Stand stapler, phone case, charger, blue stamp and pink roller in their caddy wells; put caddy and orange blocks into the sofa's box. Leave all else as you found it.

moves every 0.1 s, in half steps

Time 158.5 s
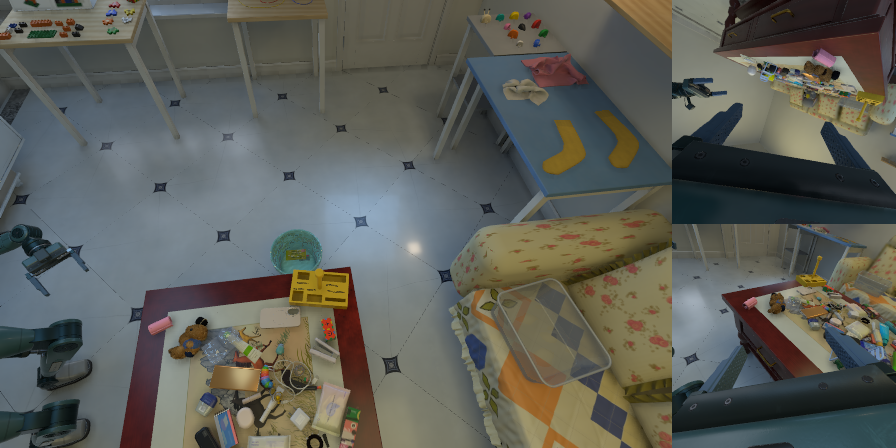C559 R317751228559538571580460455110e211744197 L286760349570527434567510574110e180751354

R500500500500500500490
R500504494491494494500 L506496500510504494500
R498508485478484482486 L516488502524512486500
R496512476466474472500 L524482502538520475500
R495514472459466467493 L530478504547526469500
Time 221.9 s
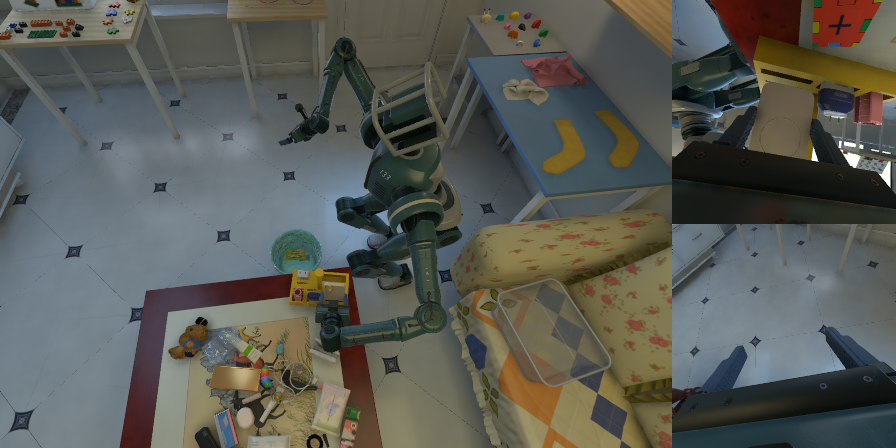C559 R456752515439567542557499582110e512684556 L504786349507557582400500508073e574743316

L510514503
L508514502
L506512502501500498500
L502512501
L500512500
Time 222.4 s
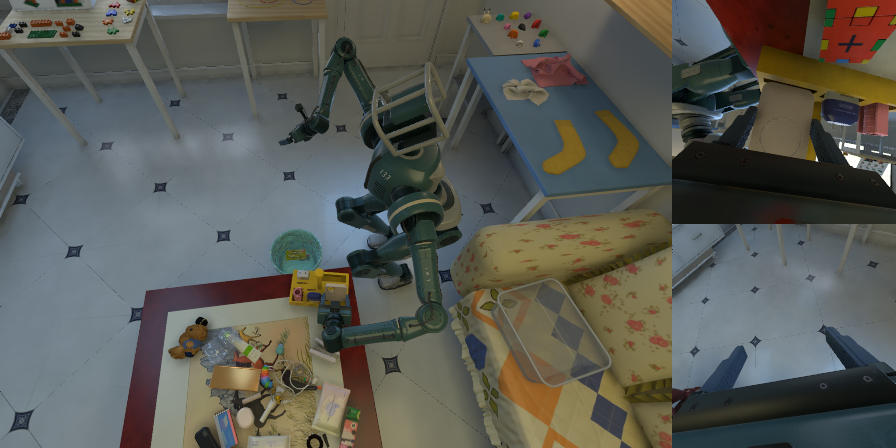C559 R456752515439567542557499582110e512684556 L506790349507557582400501508073e575743316

L500512500
L500514500
L500518500
L500522500
L500522500
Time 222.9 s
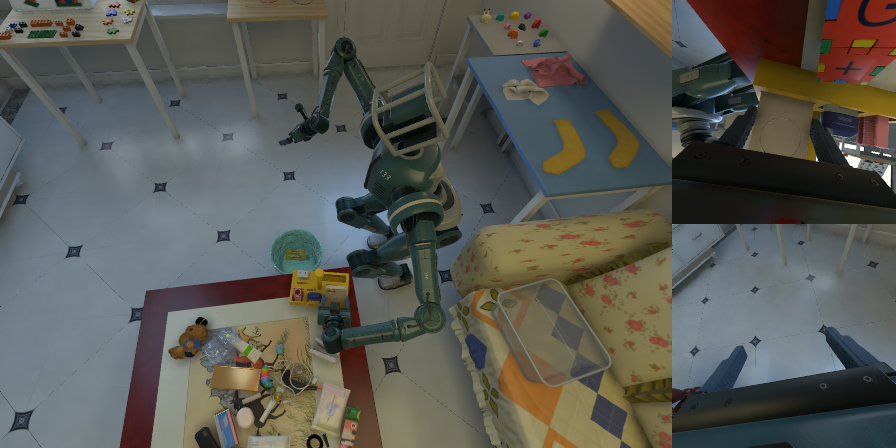C559 R456752515439567542557499582110e512684556 L506794349507557582400501508073e574746317

L500522500
L500520500
L500512500
hold
hold
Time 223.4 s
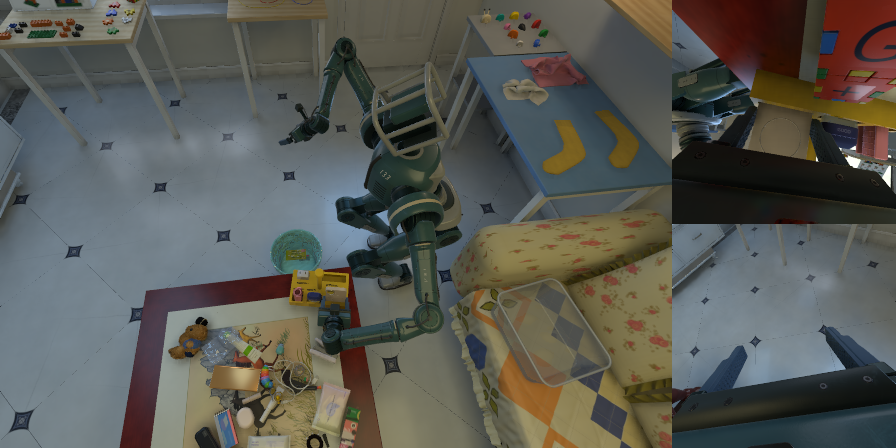C559 R456752515439567542557499582110e512684556 L506798349507557582400500508073e574748317

L500502500500500500510
L500502500500500500508
hold
hold
L499490487
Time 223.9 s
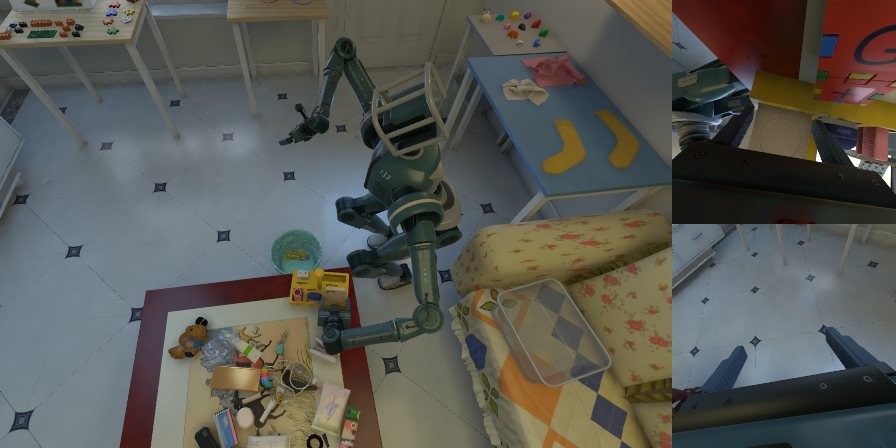C559 R456752515439567542557499582110e512684556 L506798349507557582400500508081e574748317

L497476466
L493460447
L492450436499502502500
L492448436497510510506
L492452444496522524500
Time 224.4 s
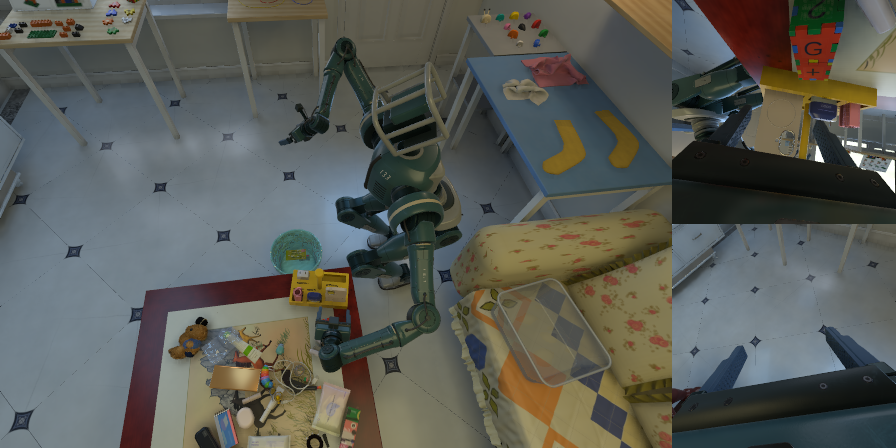C559 R456752515439567542557499582110e512684556 L504786334508558581401495514087e570747317

L490456450494532538505
L488460449494542548500e467488500
L486466451495550552503e462468496
L486474453494552554500e467450493
L487480455494552554503e470450494
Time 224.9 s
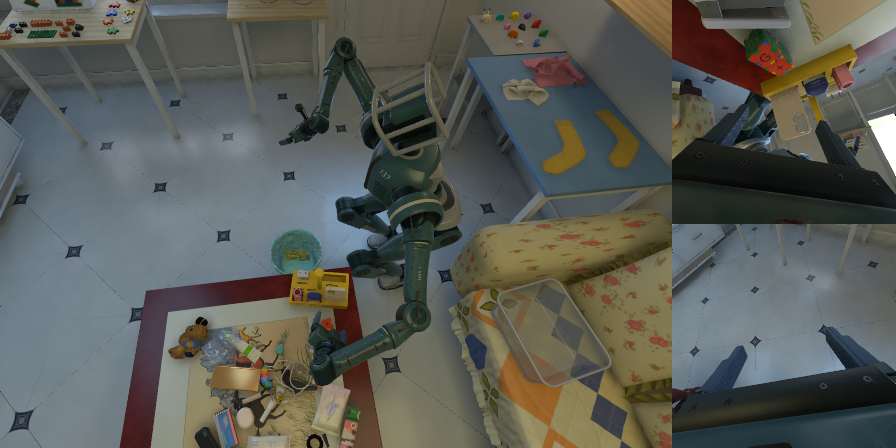C559 R456752515439567543557499582110e512684556 L501777320512567573428455553097e561741316

L488482460494554554500e472456497
L487486463495558552503e469460500
L487490463495558550500e468464502
L486494465496558548500e472470505
L486496467496560547500e469472506
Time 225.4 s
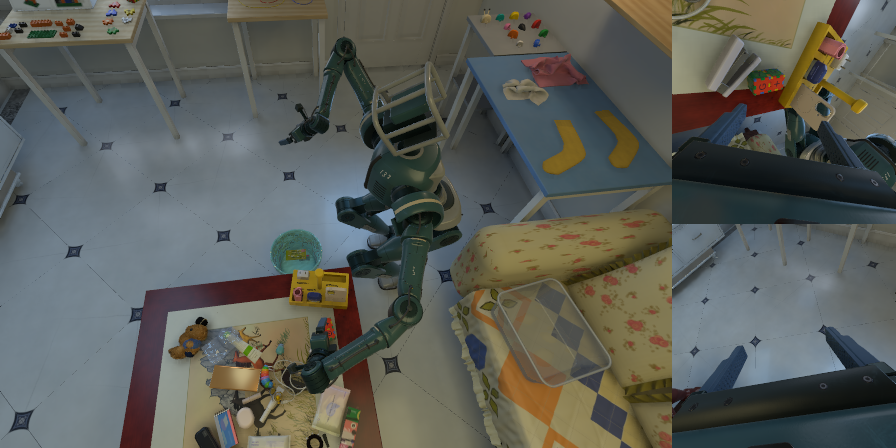C559 R456752515439567543557499582110e512683556 L497773310515576563492437577100e553731317

L488498468496562547505e471480507
L488500468497562545500e473486507
L489504470497562543503
L487504472497564543500
L488508474498566541500
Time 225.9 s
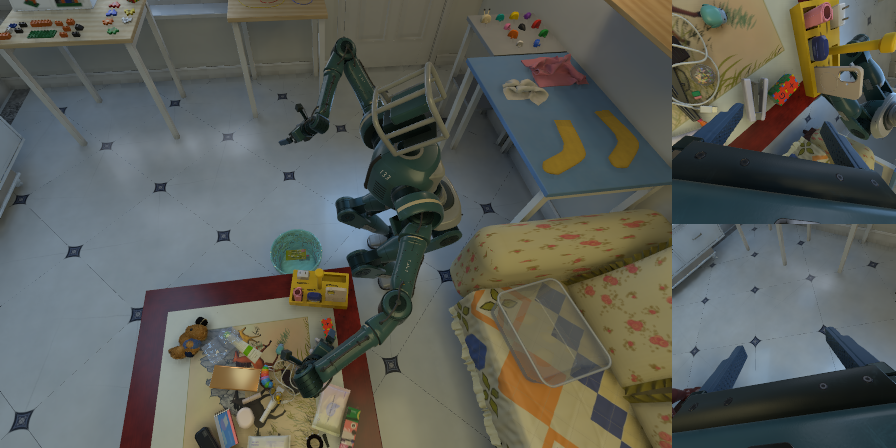C559 R456752515439567542557499582110e512684556 L494774302516584552560450562108e545727319

L488510474498566539500
L490514477498566539500
L490516477499566537500
L491520479497568534500
L491524481497568534500
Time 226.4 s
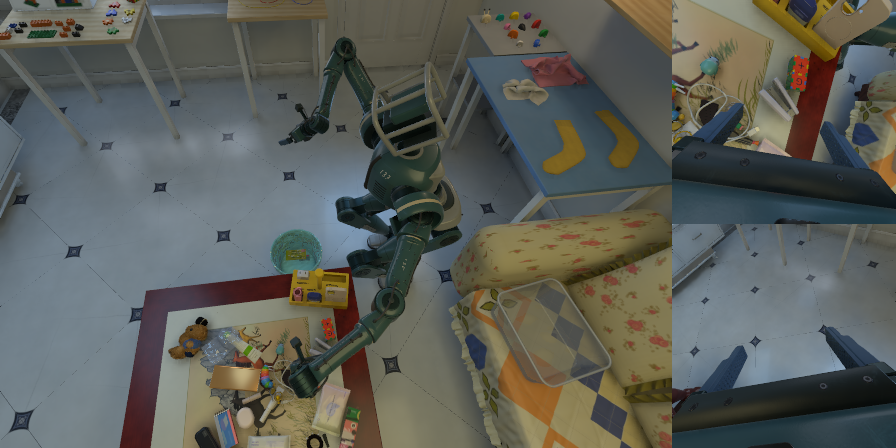C559 R456752515439567542557499582110e512684556 L491778295516590541597478510108e540728321

L492528481498570532500
L493536486496570530500
L497550495497560526500e517512492
Re500500500 L501562502497540518500e521514491
L503554505499522510500
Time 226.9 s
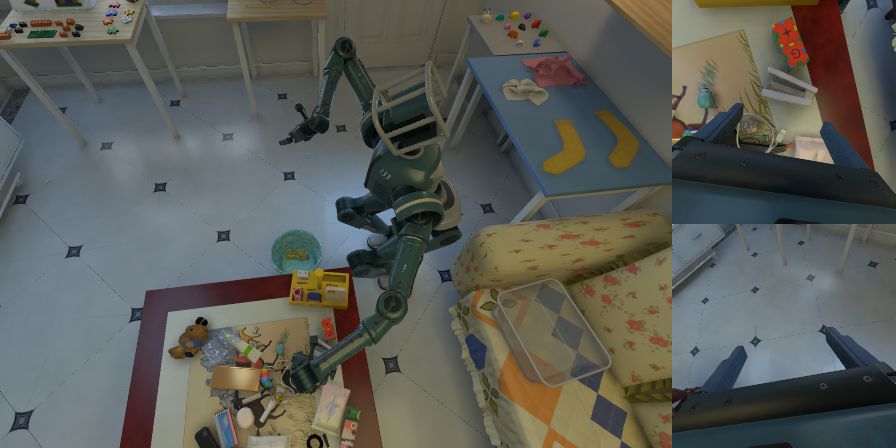C559 R456752515439567542557500582110e512683556 L490790294514594532592499462108e543731320

L501526502
hold
hold
hold
L509520513
L519538524499498498500
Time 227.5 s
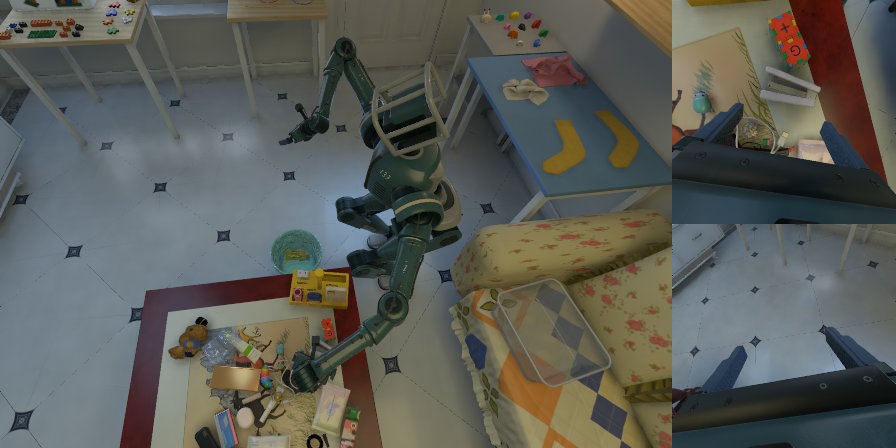C559 R456752515439567542557500582110e512684556 L491794295514594532591501458108e545733319

L518544525
L515540522
L511536513
L504530507
L501526504
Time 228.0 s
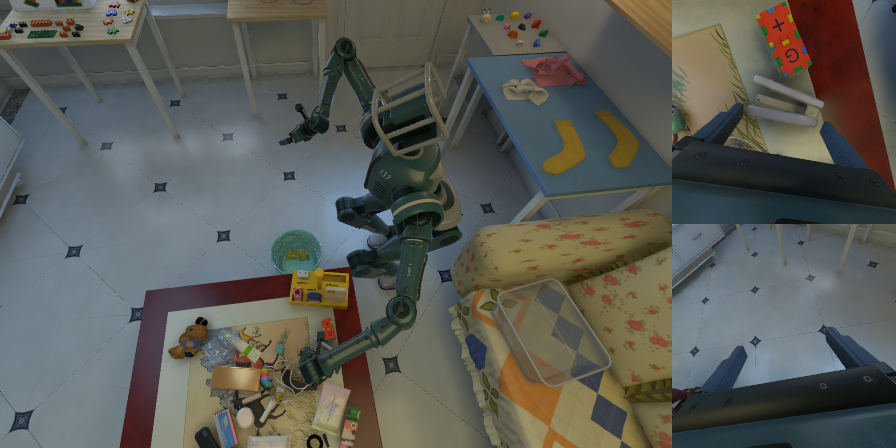C559 R456752515439567542557499582110e512684556 L495805300515594531591500459108e551736317

L501524502
L502516501
hold
hold
L498498499498500499472
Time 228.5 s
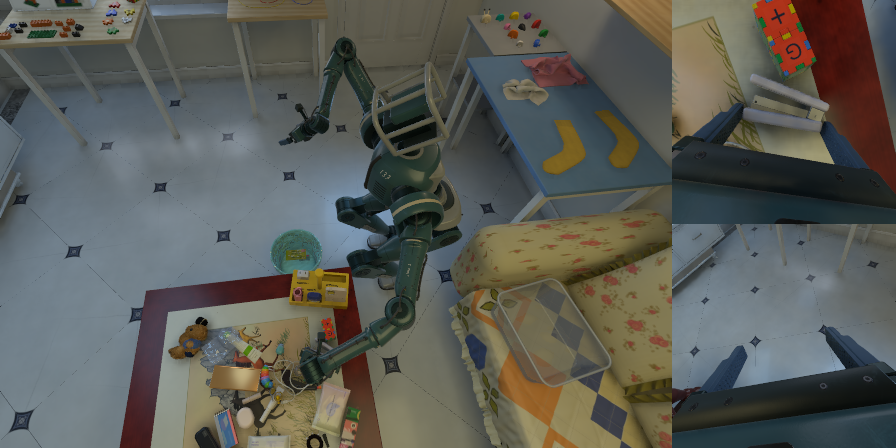C559 R456752515439567542557499582110e512684556 L495809300515594531591500459108e551737318

hold
L500500500500500500500
hold
hold
hold
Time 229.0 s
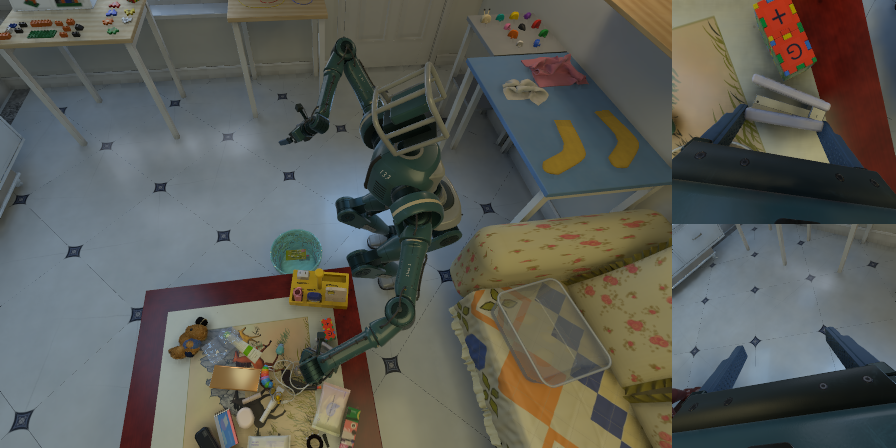C559 R456752515439567542557499582110e512684556 L495808300515594531591499459097e551737318

L500472500
L493442504
L469424517501502496500
L446422533501504488500e438476517
L435424549500506477500e408472534
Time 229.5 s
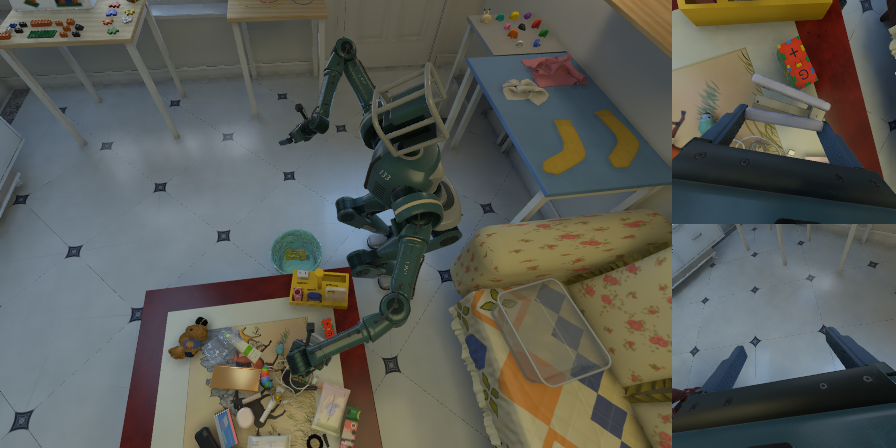C559 R456752515439567543557499582110e512684556 L487792305521593531590494457097e546733319

L439430560496508470500
L453448562492510469500
L466460557489510472500
Re500498500 L471464554486510474500e433470549
L467464564476514473500e429450558
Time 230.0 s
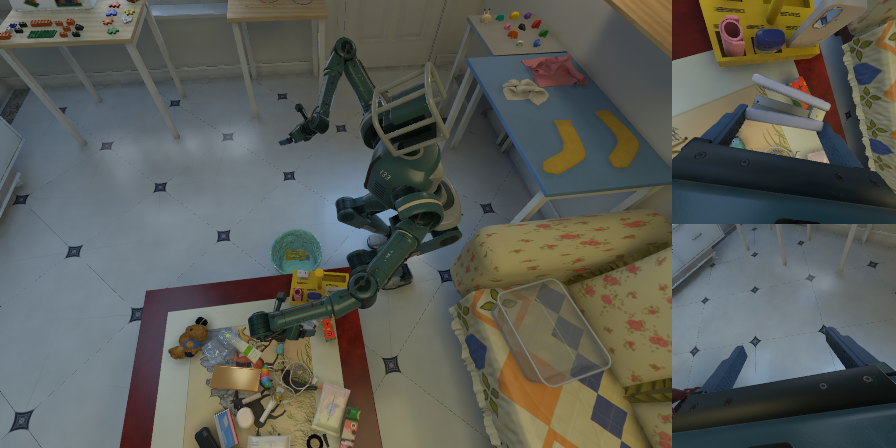C559 R456752515439567543557499582110e512684556 L475778321548586518580465452097e523726331

L464458575466518472500e427436572
L466458582455520476500e439438575
L467458585443522481500e446444581
L468464589438524492500e456446580
L470468591436528506500
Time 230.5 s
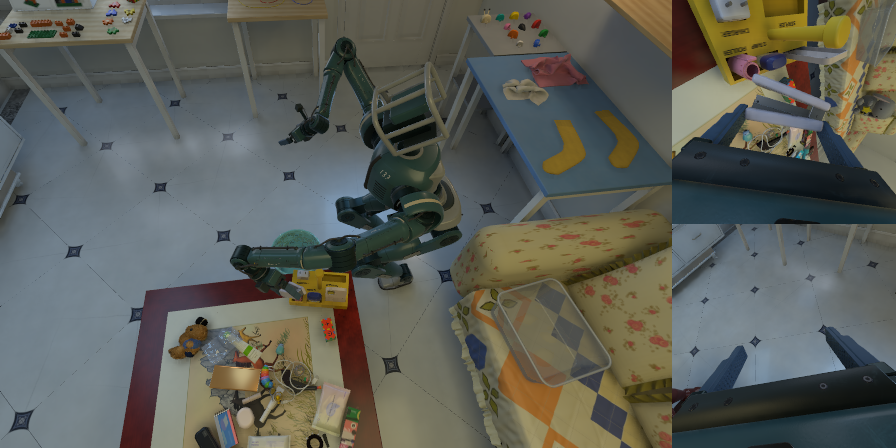C559 R456752515439567543557499582110e512683556 L466768344559573465564432464097e507710352

L472474590437530519500
L473476588443530528500
L473480588451532539500e490456563
L477484589457534547500e493456566
L481488590465534553500e496460563
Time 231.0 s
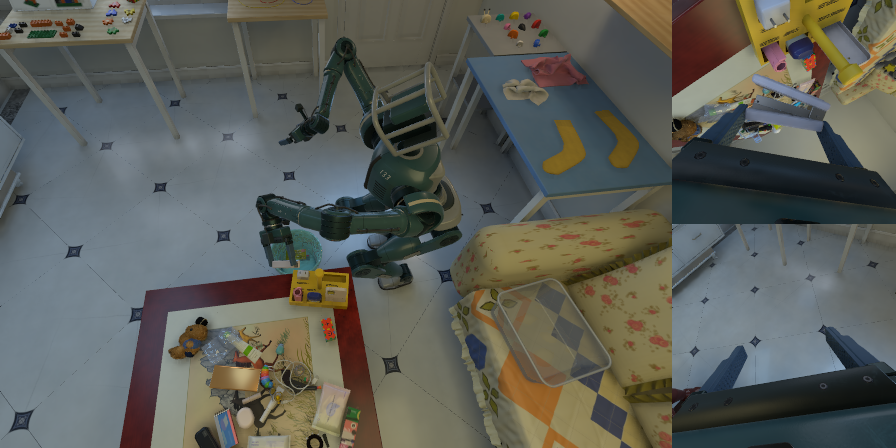C559 R456752515439567543557499582110e512683556 L459762369517557420578442475097e503698370

L482490592475534557500
L485494595484536560500
L489498598491538560500
L494504600501538560500
L503510606509540560500e501490558
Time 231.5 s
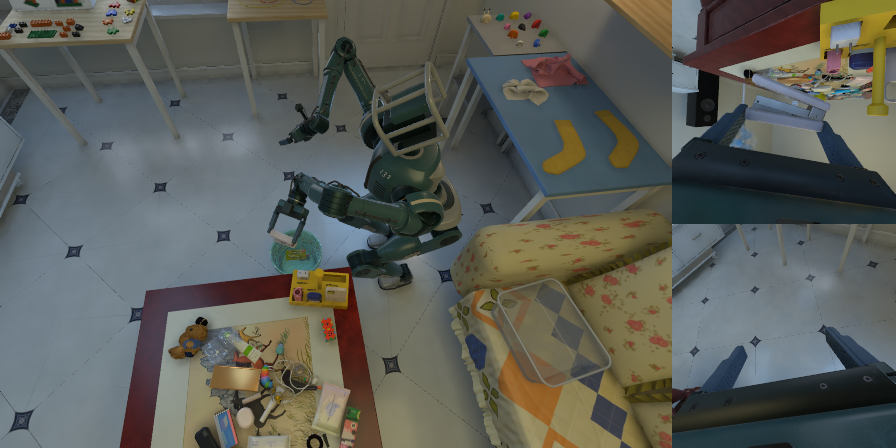C559 R456752515439567543557499582110e512683556 L456762396458542420585488449097e503691385

L514516605513536553500
L522522599515528539500
L528528582510518523500
L531530564
L523522539
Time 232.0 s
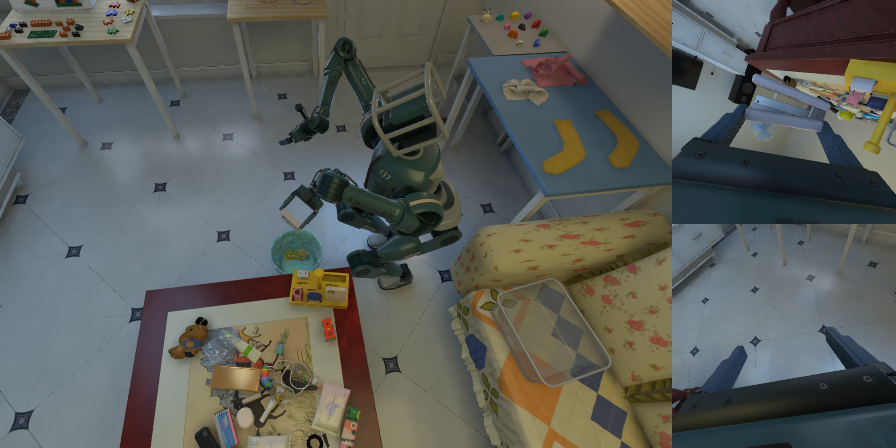C559 R456752515439567543557499582110e512684556 L462768418434534433574514434097e501695401

L510508517
hold
L501500498500500500500
hold
hold
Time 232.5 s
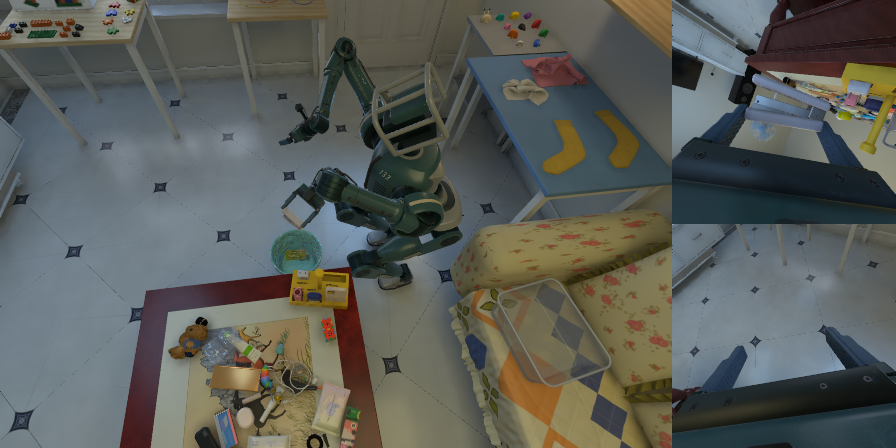C559 R456752515439567542557499582110e512684556 L463769419434534433574514434097e501696403

L500500500 B500499504
B498497513
B497495525
B495493538
B494490550
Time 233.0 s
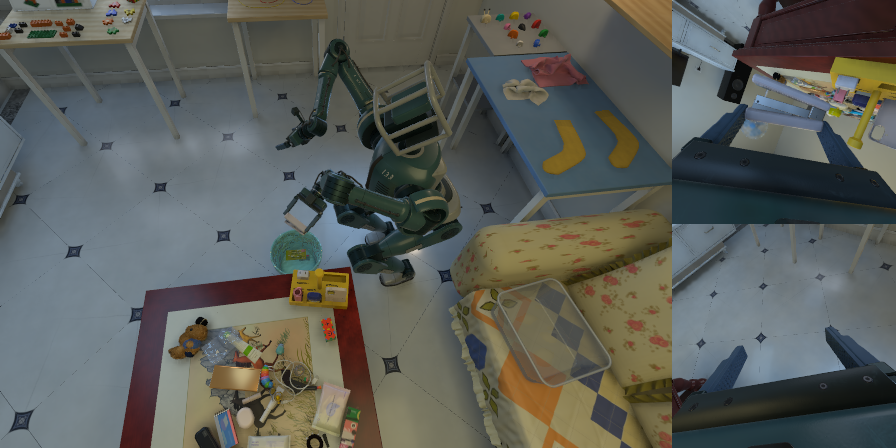C559 R452752507436567537549499587110e505684553 L468769412440534428580514441097e505697400

B494488559
B493487566
B492486571
B492485574
B492485575
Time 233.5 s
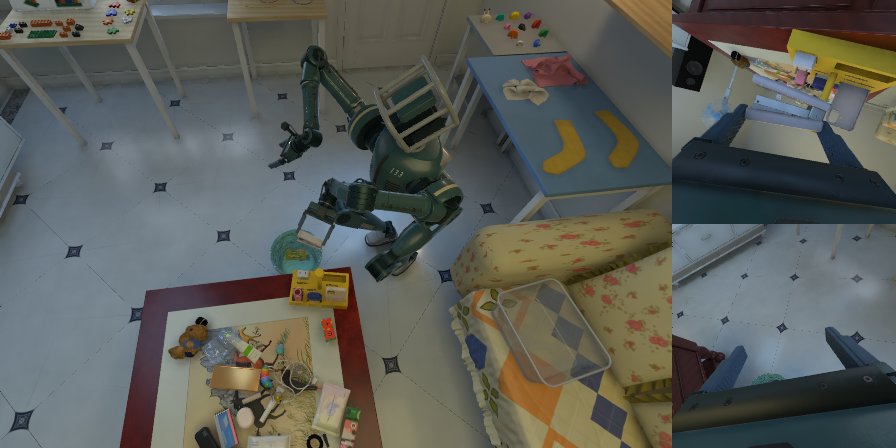C559 R444752481428567519525499597110e484683541 L483769394461534414592514464097e522696392

B492486573
B493486569
B493487563
B494489555
B495492545
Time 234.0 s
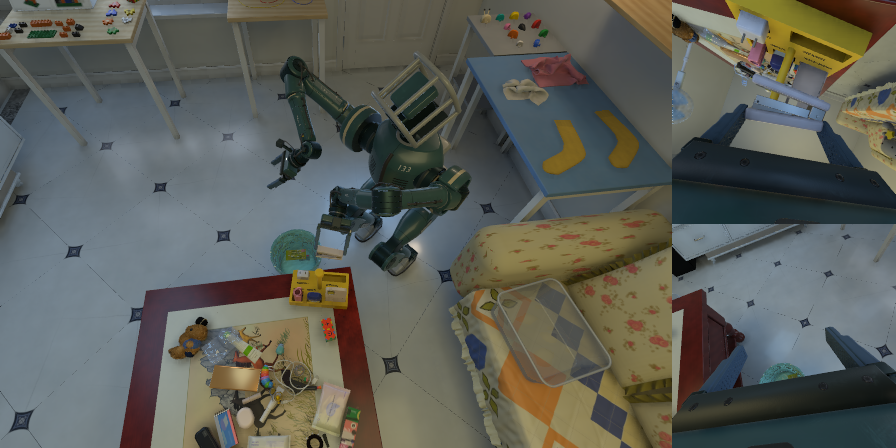C559 R442752459426567502503499600110e466683523 L500769383481534408598514485097e540696389

B497494533
B498496521
hold
hold
hold
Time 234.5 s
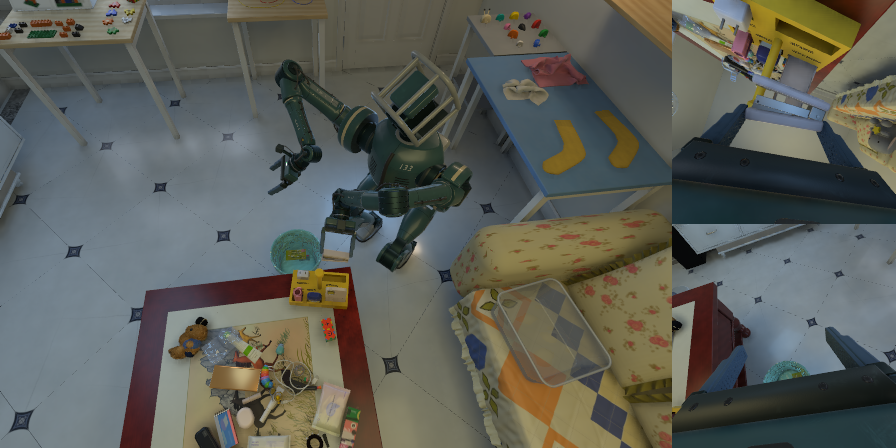C559 R442752451426567497496499600110e462684518 L506769380488534407599514492097e545697389

hold
hold
L499532487
L499564473
L496570468500502500500
L496560468e497556472
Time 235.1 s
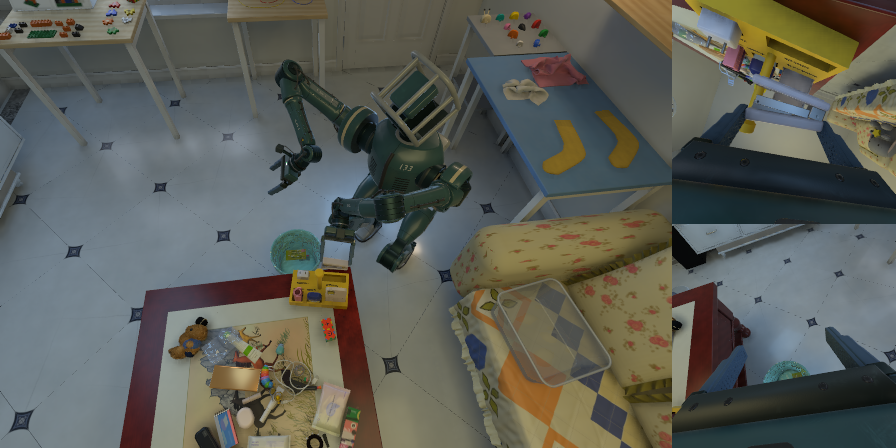C559 R442752451426567497496499600110e462684518 L505779375487534407599514492097e543704387

L497548472e502552469
L498538477e500534485
L499520487
hold
hold
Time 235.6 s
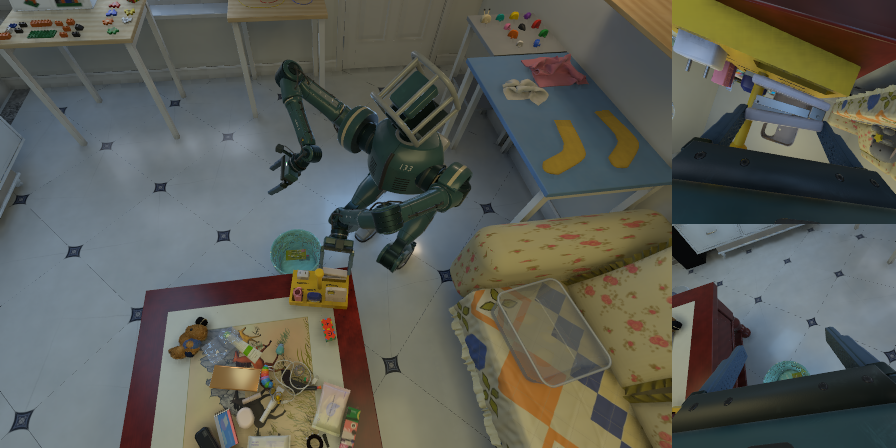C559 R442752451426567497496499600110e462684518 L505788370487534407599514491097e543711383

hold
L496504499498498499500e499510498
L495510497496498499500e497524495
L495514497e500524492
L496512499498498499500e499522496
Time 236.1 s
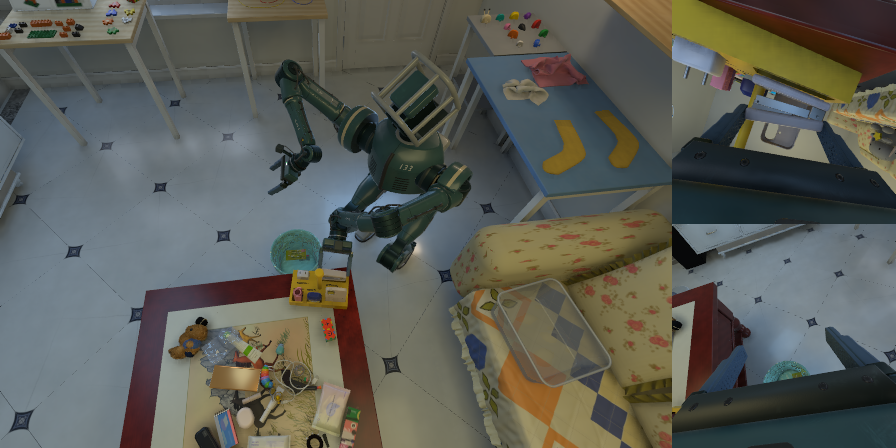C559 R442752451426567497496499600110e462683518 L504790370488533406599513492097e543715382

L498510499e499518498
L500510500
L500512500
L500516500
L500518500
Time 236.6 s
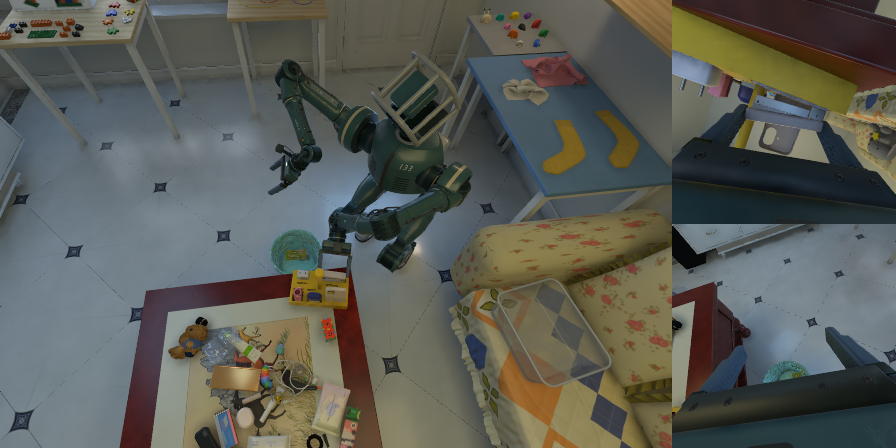C559 R442752451426567497496499600110e462683518 L504793370489532406599513493097e543719382

L500518500e502524494
L500512500
hold
hold
hold
L500500500500500500513
